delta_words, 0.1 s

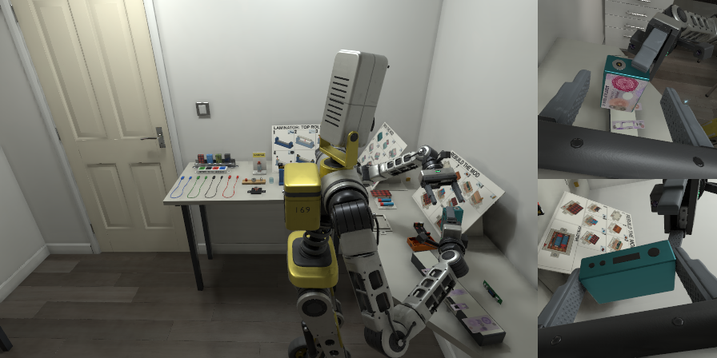R 571 628 873, 38 -3 92, -9 -100 1, 89. L 583 573 926, 0 42 -91, -99 9 4, 75. Base. Camera 868, -2 45 89, 100 4 0

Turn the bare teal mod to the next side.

R right 0 tipaway 0 close 10 L down 5 near 9 tipaway 0 B500500500
